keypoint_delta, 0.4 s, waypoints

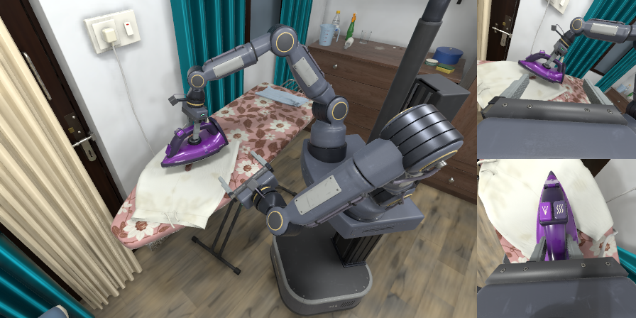R -182 609 824, -17 98 -14, -62 0 79, 38. L 0 526 541, -49 7 87, 78 -41 47, 110. Camera 1615, 0 67 74, 100 0 0

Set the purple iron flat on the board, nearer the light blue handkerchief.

R575490574458499545518499492 L472515487555543499523464537
